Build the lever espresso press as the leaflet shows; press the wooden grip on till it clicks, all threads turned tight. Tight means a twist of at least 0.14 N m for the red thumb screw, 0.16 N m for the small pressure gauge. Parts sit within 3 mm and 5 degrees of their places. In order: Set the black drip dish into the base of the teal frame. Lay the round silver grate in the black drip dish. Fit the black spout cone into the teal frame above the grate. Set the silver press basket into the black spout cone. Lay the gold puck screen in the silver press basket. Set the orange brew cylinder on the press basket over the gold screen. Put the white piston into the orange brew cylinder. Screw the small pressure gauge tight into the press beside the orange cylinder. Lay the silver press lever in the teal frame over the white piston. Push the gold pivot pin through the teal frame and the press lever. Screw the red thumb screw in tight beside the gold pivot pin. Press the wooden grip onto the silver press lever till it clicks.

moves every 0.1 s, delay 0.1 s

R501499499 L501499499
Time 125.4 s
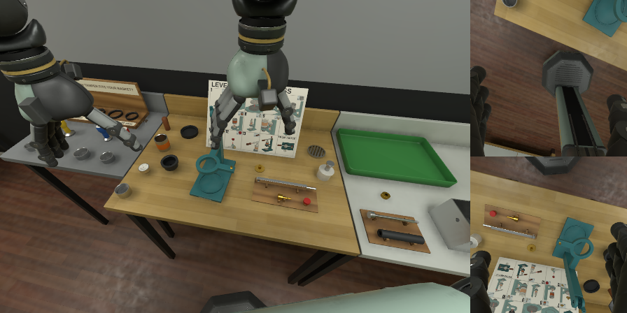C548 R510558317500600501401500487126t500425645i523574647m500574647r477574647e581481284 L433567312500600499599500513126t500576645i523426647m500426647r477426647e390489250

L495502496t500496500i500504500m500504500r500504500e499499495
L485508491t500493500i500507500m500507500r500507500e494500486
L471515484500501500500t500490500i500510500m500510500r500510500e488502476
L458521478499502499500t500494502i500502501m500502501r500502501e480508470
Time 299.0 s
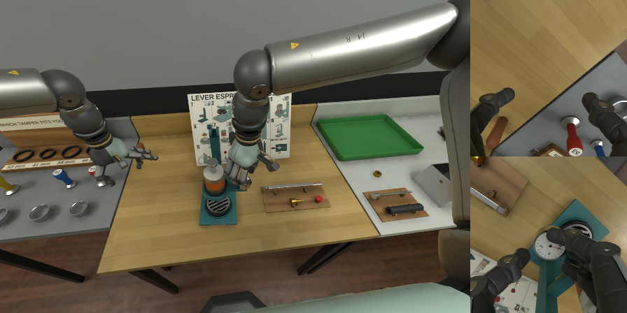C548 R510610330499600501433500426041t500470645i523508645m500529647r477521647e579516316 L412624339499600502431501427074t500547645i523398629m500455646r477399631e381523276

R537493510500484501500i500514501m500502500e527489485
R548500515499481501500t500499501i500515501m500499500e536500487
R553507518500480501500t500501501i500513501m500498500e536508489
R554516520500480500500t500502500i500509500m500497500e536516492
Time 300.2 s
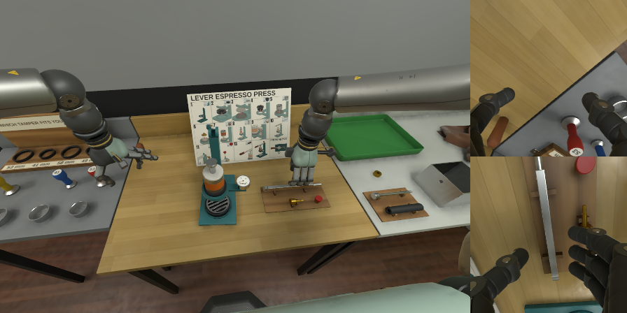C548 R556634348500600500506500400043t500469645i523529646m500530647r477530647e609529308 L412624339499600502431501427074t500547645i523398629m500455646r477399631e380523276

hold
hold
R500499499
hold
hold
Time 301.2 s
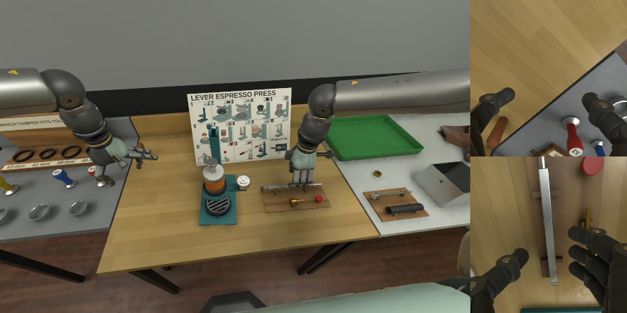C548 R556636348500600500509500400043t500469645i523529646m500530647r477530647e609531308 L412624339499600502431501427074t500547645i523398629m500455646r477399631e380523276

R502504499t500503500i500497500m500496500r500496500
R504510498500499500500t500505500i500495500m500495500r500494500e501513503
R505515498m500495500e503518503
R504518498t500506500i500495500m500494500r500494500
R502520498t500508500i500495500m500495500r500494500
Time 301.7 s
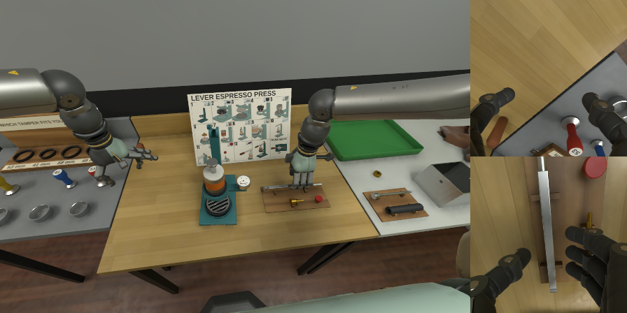C548 R557640348500600500510500400036t500472645i523526646m500526647r477525647e610535309 L412624339499600502431501427074t500547645i523398629m500455646r477399631e380524276

R501519499500500500500t500505500m500495500r500494500
R500515499t500505500i500495500m500495500r500494500
R500510499t500504500i500496500m500495500r500496500
R500504499t500501500i500501500m500499500r500499500
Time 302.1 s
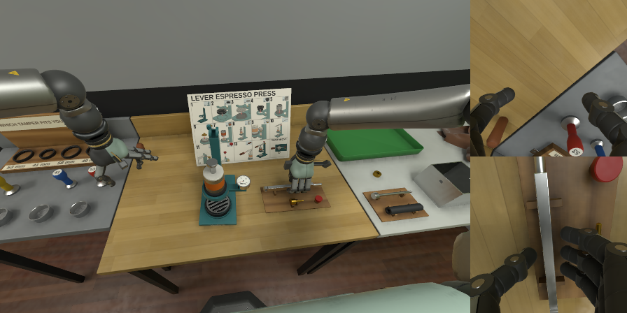C548 R557649348500600499510499400024t500478645i523521646m500520647r477519647e609540310 L412625339499600502431501427074t500547645i523398629m500455646r477399631e380524276

Rt500507498i500497499m500497499r500496499
Rt500501500i500499500m500499500r500500499
Rt500502499i500499500r500498499
Rt500508497i500496499m500495498r500495498
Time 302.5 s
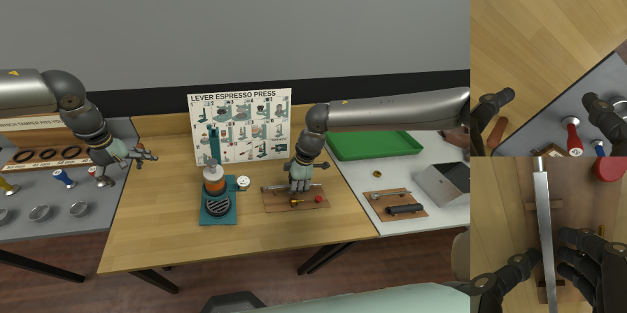C548 R557650348500600500510500400016t500483644i523518646m500517646r477515646e609541310 L412625339499600502431501427074t500547645i523398629m500455646r477399631e380524276

Rt500501501i500498501m500498500r500497501
Rt500502502i500496501m500496501r500497501
Rt500496502i500497501r500503501
Ri500495500m500496500
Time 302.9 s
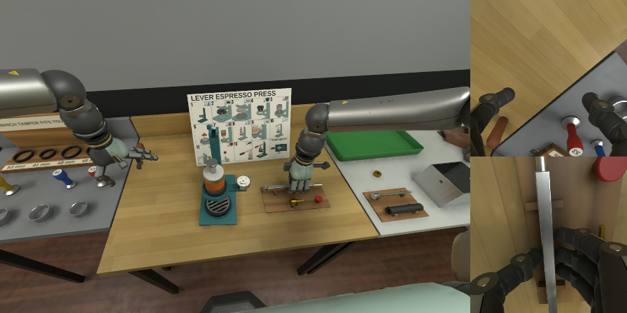C548 R557650348500600500510500400012t500485644i523516647m500514646r477513647e609541310 L412625339499600502431501427074t500547645i523398629m500455646r477399631e380524276

Rt500497500i500494500m500494500
Ri500494500m500494500r500501500
Ri500494500m500494500
Ri500494500m500500499
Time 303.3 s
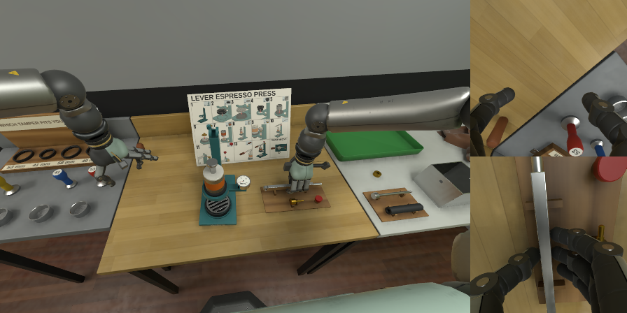C548 R557650348500600500510500400010t500482645i523510647m500510647r477516647e609541310 L412625339499600502431501427074t500547645i523398629m500455646r477399631e380524276

Rt500511496i500496497m500495497r500495498
Rt500521491i500492495m500491495r500490496
Rt500528487i500489494m500486494r500487495
Rt500524488m500484493
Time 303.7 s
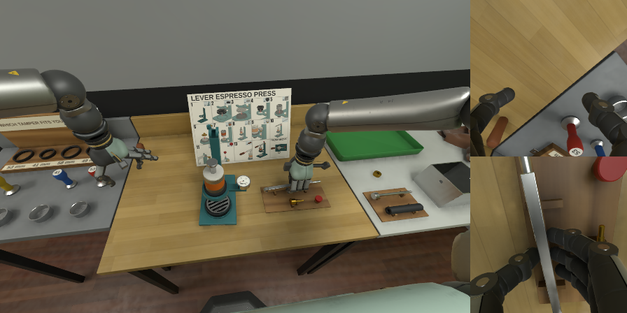C548 R557650348500600500510500400007t500484644i523507646m500509647r477512645e609541310 L412625339499600502431501427074t500547645i523398629m500455646r477399631e380524276

hold
Ri500488494m500483492
hold
R500497499
R500490499
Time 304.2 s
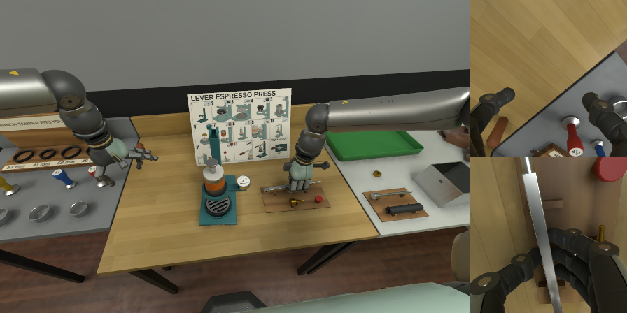C548 R557650348500600500510500400006t500485644i523507646m500509647r477512645e609541310 L412625339499600502431501427074t500547645i523398629m500455646r477399631e380524276

R500481499500501500500
R498472498500505500500
R494462496500511500500
R486451495501519500500
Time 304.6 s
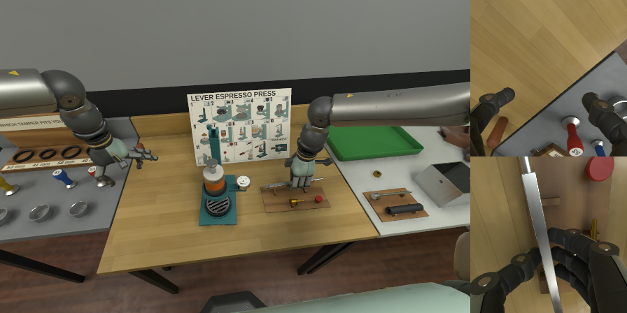C548 R557643348500600500507500400006t500485644i523507646m500509647r477512645e610537309 L412625339499600502431501427074t500547645i523398629m500455646r477399631e380524276

R479442494501525500500e493473497
R473439496501527500500e482462499
R468439498501528500500e472455500
R464440501501529500500e467455500
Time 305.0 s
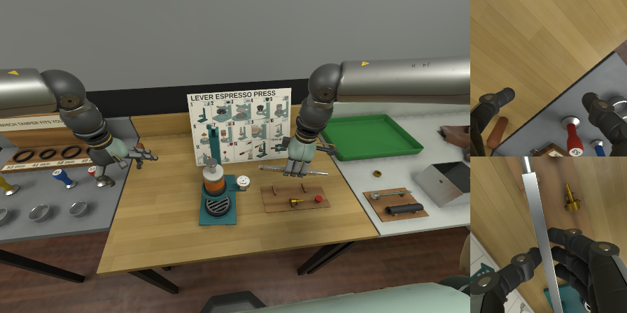C548 R549620346499600502474501404006t500485644i523507646m500509647r477512645e608526307 L412624339499600502431501427074t500547645i523398629m500455646r477399631e380523276

R460443502501529500500e462456499
R456448501500530500500e457460498
R453453499500530500500e454465497
R447457495500530501500e450467496
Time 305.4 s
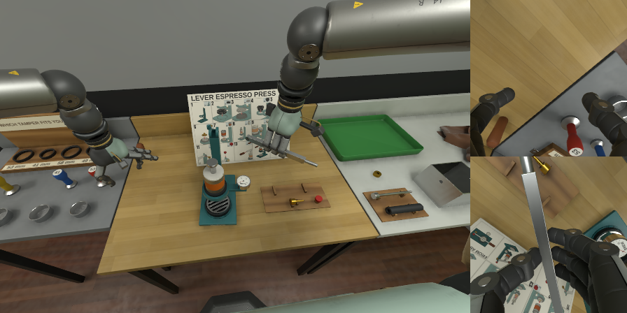C548 R532596347500600503435503424006t500485644i523507646m500509647r477512645e593507306 L412624339499600502431501427074t500547645i523398629m500455646r477399631e381524276

R444463491499529501500e450474497
R444472485499527501500e451481496
R445479481499526501500e453487496
R450487479499524501500i500489495m500482492r500490496e459495500
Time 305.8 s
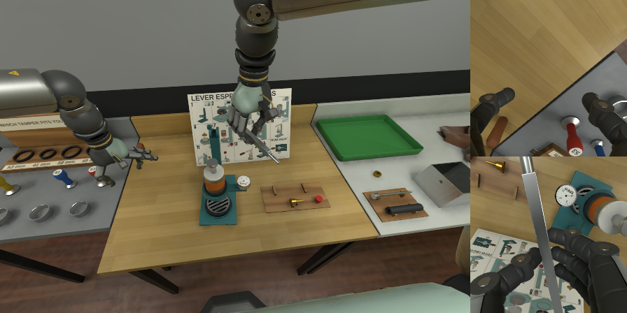C548 R508580343500600502409501458006t500485644i523507646m500509647r477512645e573495303 L412625339499600502431501427074t500547645i523398629m500455646r477399631e381524276

R456493478499522501500e464498500
R467498481499519500500e472498498
R480500486500516500500e482500499
R491500492500510501500e492502501
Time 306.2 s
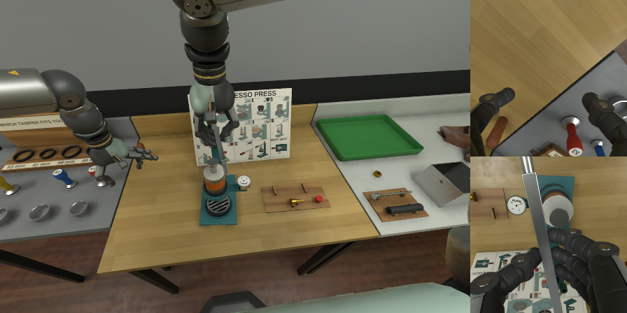C548 R489577334501600500401501489006t500485644i523507646m500509647r477511645e558492302 L412625339499600502431501427074t500547645i523398629m500455646r477399631e381523276

hold
hold
hold
hold
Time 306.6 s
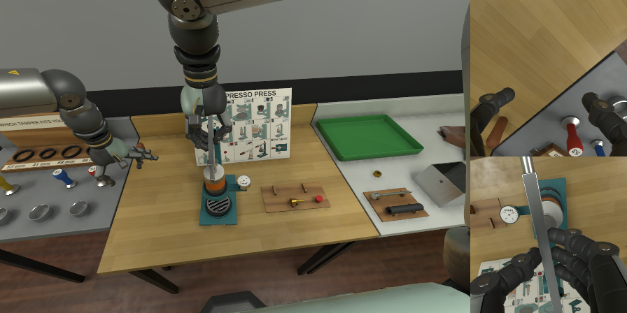C548 R486577332500600500400500498006t500485644i523507646m500509647r477511645e556492302 L412624339499600502431501427074t500547645i523398629m500455646r477399631e381523276

hold
hold
hold
hold
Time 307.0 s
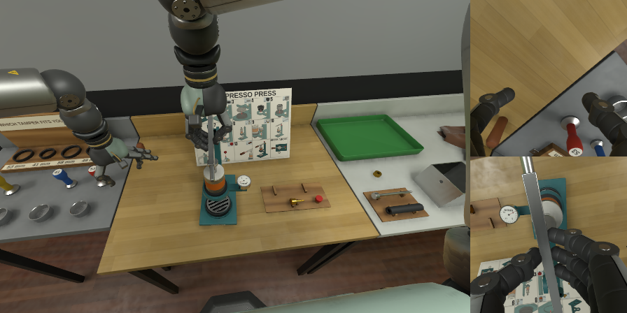C548 R486577332500600500400500498006t500485644i523507646m500509647r477511645e556492302 L412624339499600502431501427074t500547645i523398629m500455646r477399631e381523276

R504507495500503504500
R505513492500507507500
R505512493499506507500
R503507496499503504500
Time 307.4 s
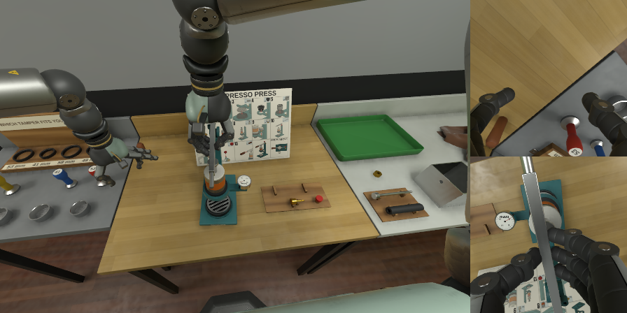C548 R487581331494600500400494504006t500485644i523507646m500509647r477511645e562495305 L412624339499600502431501427074t500547645i523398629m500455646r477399631e381523276

R500504498500501502500
R498503498
R498503498
R500503499
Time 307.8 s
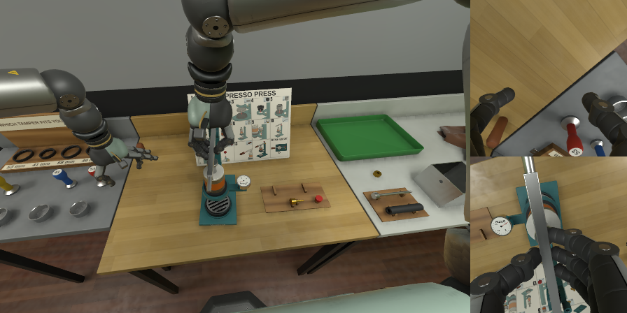C548 R486583330491600500401491505006t500485644i523507646m500509647r477511645e565497307 L412624339499600502431501427074t500547645i523398629m500455646r477399631e381523276

R502505499498500500500
R503506498497500500500t500522489i500489495m500481491r500490496
R503508496496500500500
R502508496496500500500
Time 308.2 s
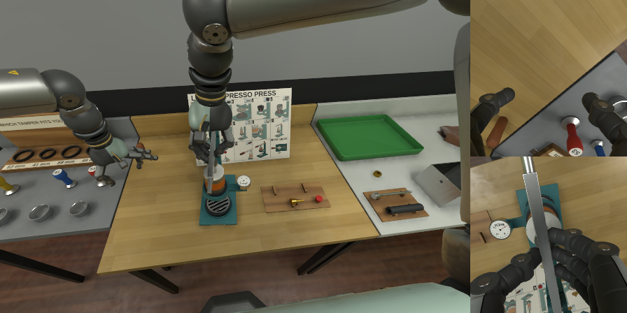C548 R487586330491600497401491505006t500485644i523507646m500509647r477511645e564499308 L412624339499600502431501427074t500547645i523398629m500455646r477399631e381523276

R501506500
R501503503
R502501504
R502500504
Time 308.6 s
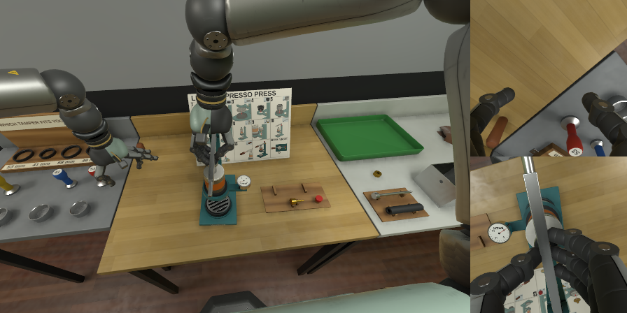C548 R487588331491599494401492506006t500485644i523507646m500509647r477511645e564501310 L412624339499600502431501427074t500547645i523398629m500455646r477399631e381523276

R502501503
R502502503
hold
hold
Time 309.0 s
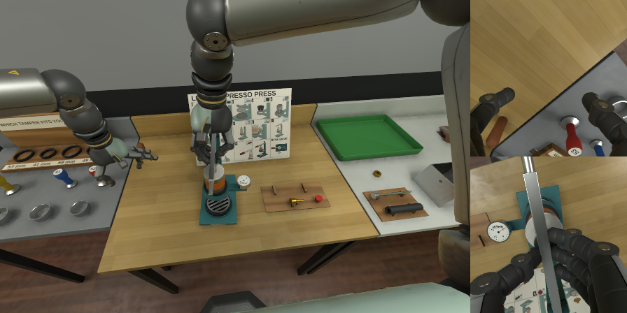C548 R487589332491599494400492505006t500485644i523507646m500509647r477511645e563502311 L412624340499600502432501427074t500547645i523398629m500455646r477399631e381524277

hold
R502500502500501500500t500511495i500495498m500490496r500495498
R502500500t500499500i500499500m500499500r500499500
Ri500501500m500501500r500501500
R502498499
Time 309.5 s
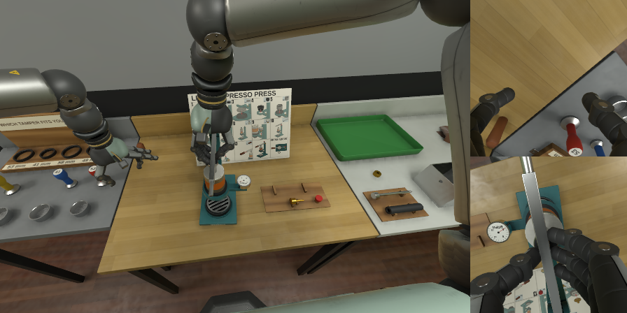C548 R487589331491599494401492506008t500483644i523508647m500509647r477512645e564502310 L412624340499600502431501427074t500547645i523398629m500455646r477399631e381524277

R502490500t500500499i500501500m500501500r500501500
R501482501t500499500i500502500r500501500e496490493
R501479500t500496500i500505500m500505500r500505500
R501481499t500492500i500512500m500511499r500509500
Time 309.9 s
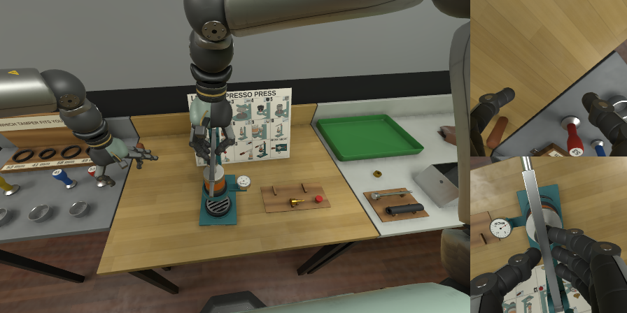C548 R487584332491599494401492506010t500483644i523509647m500511647r477513645e563499308 L412624339499600502431501427074t500547645i523398629m500455646r477399631e381523276

R501489499i500512500r500508501
Rt500496501r500504501
Rt500499501r500502501
hold
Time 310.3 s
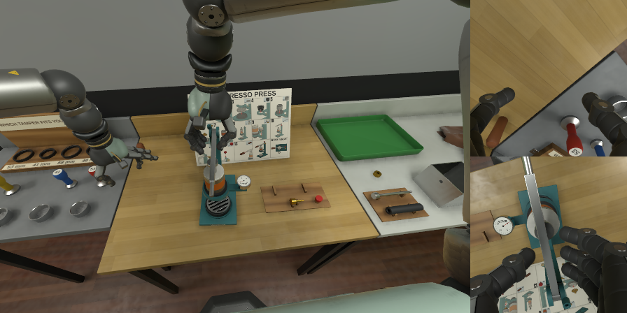C548 R487581332491599494401492506027t500476645i523521647m500521646r477521646e563497307 L412624339499600502431501427074t500547645i523398629m500455646r477399631e381524276

Ri500501500m500501500
Rt500493503i500511503m500508503r500511503
Rt500476505i500537503m500525505r500537503
Rt500463503i500564493m500541502r500564493
